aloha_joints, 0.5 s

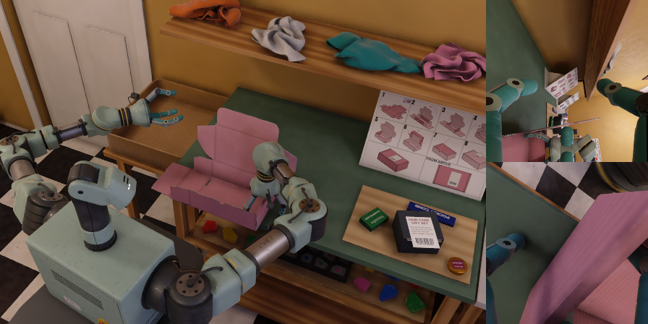R joints 86 21 -94 77 120 -100 -13, 566 -100 16, -1 3 -100, -17 99 3, 114, tips 0 -65 147, 54 32 147, -59 33 146. L joints 58 67 -61 100 -34 10 -50, 632 287 223, 79 -61 -3, 25 29 92, 81, tips 0 49 146, 42 -24 147, -42 -24 146. Torso joints 240. Base. Camera -377 -585 1237, 62 37 -69, 52 -85 2
[1.021, 1.170, -1.071, 1.745, -0.587, 0.170, -0.881, 0.57, 0.000, 0.049, 0.146, 0.042, -0.024, 0.147, -0.042, -0.024, 0.146, 1.507, 0.373, -1.639, 1.350, 2.099, -1.741, -0.227, 0.80, 0.000, -0.065, 0.147, 0.054, 0.032, 0.147, -0.059, 0.033, 0.146, 0.240, 0.000, 0.000, 0.000]

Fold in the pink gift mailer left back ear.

[1.726, 1.166, -1.956, 1.745, -0.479, 0.008, -0.423, 0.57, 0.000, 0.048, 0.147, 0.042, -0.025, 0.147, -0.043, -0.024, 0.146, 1.477, 0.373, -1.646, 1.353, 2.054, -1.718, -0.238, 0.80, 0.000, -0.060, 0.148, 0.060, 0.029, 0.148, -0.059, 0.032, 0.146, 0.240, 0.000, 0.000, 0.000]
